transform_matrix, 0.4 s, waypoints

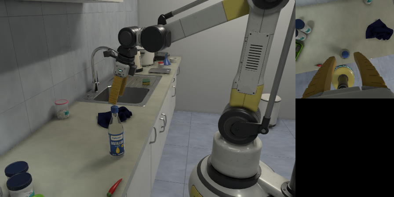R 269 -413 276, 15 -27 -95, -71 -70 9, 62. Camera 653 420 618, -51 -79 -35, -84 54 0
matrix: 0.687 -0.711 0.150 0.269 -0.662 -0.698 -0.273 -0.413 0.299 0.088 -0.950 0.276; gripper: 0.062

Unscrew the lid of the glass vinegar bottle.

matrix: 0.650 -0.745 0.147 0.260 -0.696 -0.662 -0.278 -0.426 0.304 0.078 -0.949 0.267; gripper: 0.059
